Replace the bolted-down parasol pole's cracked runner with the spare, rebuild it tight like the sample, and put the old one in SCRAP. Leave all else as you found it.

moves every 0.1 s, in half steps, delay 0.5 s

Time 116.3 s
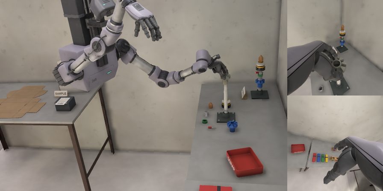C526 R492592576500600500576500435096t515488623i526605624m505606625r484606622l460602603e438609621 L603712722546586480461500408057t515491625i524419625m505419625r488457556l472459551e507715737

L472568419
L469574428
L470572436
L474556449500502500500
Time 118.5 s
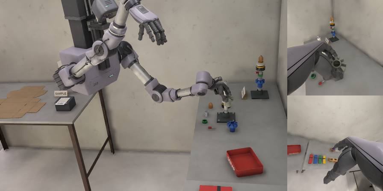C526 R497592559500600500576500435096t515488623i526605624m505606625r484606622l460602603e443609603 L597728673546587479459500409057t515491625i524419625m505419625r488457556l472459551e499720694

B530480501
B520487501
B509494500
hold
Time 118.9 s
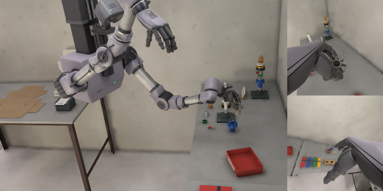C526 R504592533500600500576500435096t515488623i526605624m505606625r484606622l460602603e450609577 L604728646546587479459500409057t515491625i524419625m505419625r488457556l472459551e506720668

L499502504t502485499
hold
hold
hold
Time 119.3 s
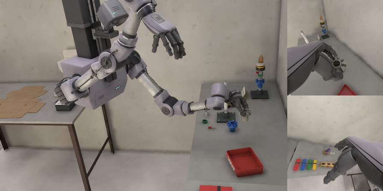C526 R509592516500600500576500436096t515488623i526605624m505606625r484606622l460602603e455609561 L609728630546587479459500409057t515491625i524419625m505419625r488457556l472459551e510720652

hold
L496512488
L492528473
L484548456
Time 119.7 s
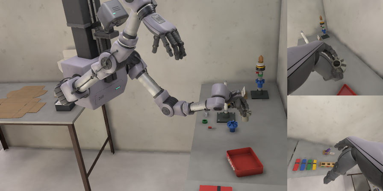C526 R509592516500600500576500435096t515488623i526605624m505606625r484606622l460602603e455609561 L609728630546587480459500409057t515491625i524419625m505419625r488457556l472459551e511720652

L480558442500502500500
L478566434
L478566432
L478566432
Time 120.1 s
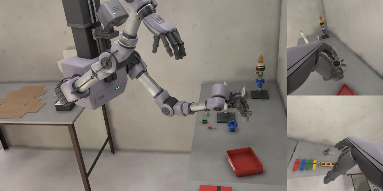C526 R509592516500600500576500435096t515488623i526605624m505606625r484606622l460602603e455609561 L609729629546587480459500409057t515491625i524419625m505419625r488457556l472459551e510721651

L478568432500502500500
L479568438
L482566444498502500500
L486554460498502500500
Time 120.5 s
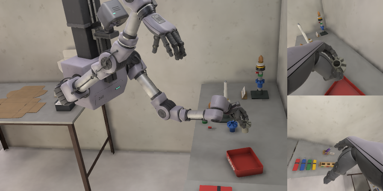C526 R509592516500600500576500435096t515488623i526605624m505606625r484606622l460602603e455609561 L605741618545587479458500409057t515491625i524419625m505419625r488457556l472459551e505721645

L493538477
L497520490
hold
L500500500t500485499
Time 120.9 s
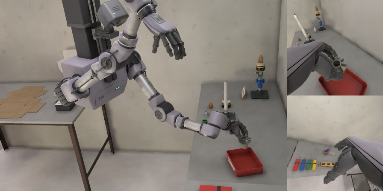C526 R509592516500600500576500435096t515488623i526605624m505606625r484606622l460602603e455609561 L600756604545587479458501409057t515491625i524419625m505419625r488457556l472459551e501719637

hold
hold
hold
L500514500
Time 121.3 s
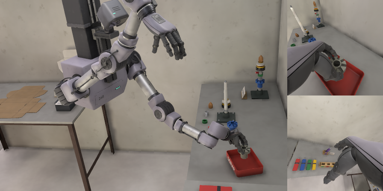C526 R509592516500600500576500435096t515488623i526605624m505606625r484606622l460602603e455609561 L598764598545587478457500410057t515491625i524419625m505419625r488457556l472459551e501717634

L500528502
L502538502
L502540502
L502534500
L500526500502500502500t501488499i500506500m500506499
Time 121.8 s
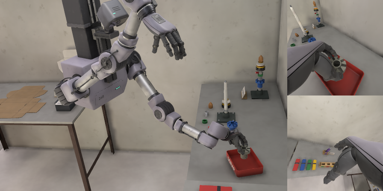C526 R509592516500600500576500435096t515488623i526605624m505606625r484606622l460602603e455609561 L598764598545587478457500410057t515491625i524419625m505419625r488457556l472459551e501717634

L500518500t500496500i500502500m500502500
L502512500t500501500i500499500m500499500
hold
Li500499500m500499500
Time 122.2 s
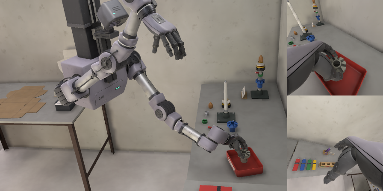C526 R509592516500600500576500435096t515488623i526605624m505606625r484606622l460602603e455609561 L598771598545587478457500410057t515491625i524419625m505419625r488457556l472459551e502715634

L500500500t500501500i500499500m500499500
Lt500503500i500497500m500497500
Lt500507500i501492500m500492500r500501503l500501502
Lt501508500i501490500m500490500r500502506l501502505
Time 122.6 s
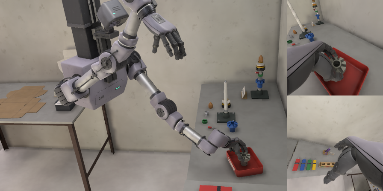C526 R509592516500600500576500435096t515488623i526605624m505606625r484606622l460602603e455609561 L598776598544587479457500410058t514492624i524419626m505419625r488457556l472459551e504713632

Lt501505500r500502508l501503505
Ll501502506
L496494501500502500500r500501504
L487476506500504502500t500499500l500500503
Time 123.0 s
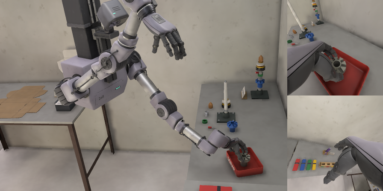C526 R509592516500600500576500435096t515488623i526605624m505606625r484606622l460602603e455609561 L598777598544587479457500410062t514494625i524417626m505417625r488457556l472459551e505713632

L478458515501506504500r500500502
L472438530503508506500
L479432548505510505500
L496440569503510506500
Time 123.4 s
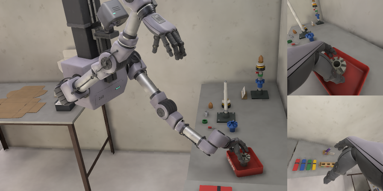C526 R509592516500600500576500435096t515488623i526605624m505606625r484606622l460602603e455609561 L598777598544587479457500410078t515500625i525407626m505407625r489460563l473462556e504713632

L513458589503508504500
L521472602502506502500
L523486606502506502500
L523492606500504500500
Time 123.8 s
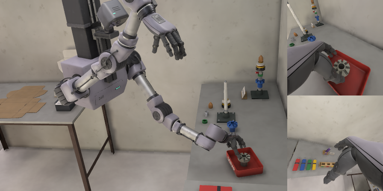C526 R509592516500600500576500435096t515488623i526605624m505606625r484606622l460602603e455609561 L594768601541588478453500412078t515500625i525407626m505407625r489460566l473462559e497721637

L522496608500504498500
L518500609500504498500
L516504609500504498500
L513508607498504498500
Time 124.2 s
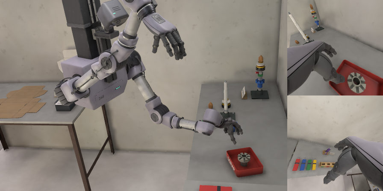C526 R509592516500600500576500435096t515488623i526605624m505606625r484606622l460602603e455609561 L595759619537590477447500415078t515500625i525407626m505407625r489460566l473462559e495729650

L511514607498506498500
L508520608497508496500
L505528606497508496500
L500536599497508496500
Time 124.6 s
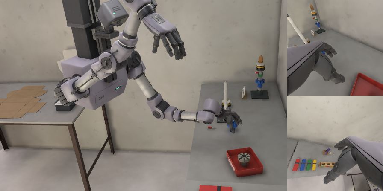C526 R509592516500600500576500435096t515488623i526605624m505606625r484606622l460602603e455609561 L600758642537590476444500417078t515500625i525407626m505407625r489460566l473462559e498733671

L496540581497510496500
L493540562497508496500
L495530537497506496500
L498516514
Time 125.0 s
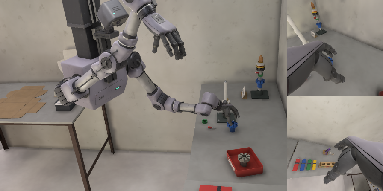C526 R509592516500600500576500435096t515488623i526605624m505606625r484606622l460602603e455609561 L602760665537589472441500420078t515500625i525407626m505407625r489460566l473462559e498731697

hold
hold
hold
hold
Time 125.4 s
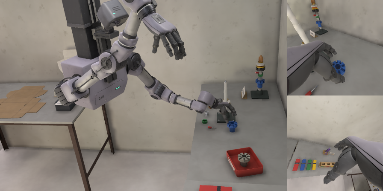C526 R509592516500600500576500435096t515488623i526605624m505606625r484606622l460602603e455609561 L602768683537587468435500424078t515500625i525407626m505407625r489460566l473462559e495725718

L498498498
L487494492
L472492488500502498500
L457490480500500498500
